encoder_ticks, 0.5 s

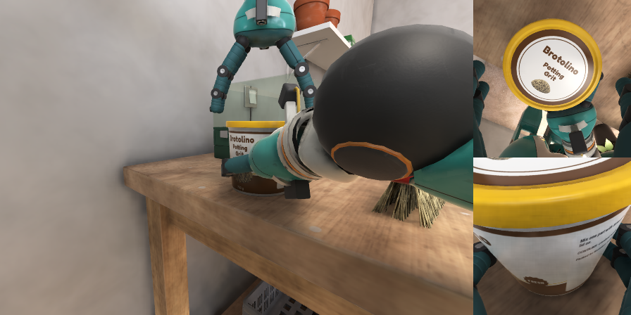R joints 81 15 -66 112 4 -66 149, 440 241 911, 59 71 -37, 77 -64 -1, 97, tips 0 -59 146, 12 56 147, -12 55 147. L joints -14 141 48 105 -52 77 -17, 444 249 1019, 1 0 -100, 50 -87 0, 126, tips 0 75 145, 12 -74 147, -12 -74 147. Torso joints 405. Camera 169 61 990, 74 65 -18, 66 -75 0
2965,2220,1294,3321,2095,1301,3748,97,0,-59,146,12,56,147,-12,55,147,1888,3651,2589,3240,1458,2925,1850,126,0,75,145,12,-74,147,-12,-74,147,405

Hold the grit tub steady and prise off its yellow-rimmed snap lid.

2965,2220,1294,3322,2095,1301,3748,78,0,-42,147,12,41,147,-12,40,147,1869,3649,2574,3270,1438,2876,1867,126,0,75,145,12,-74,147,-12,-74,147,405
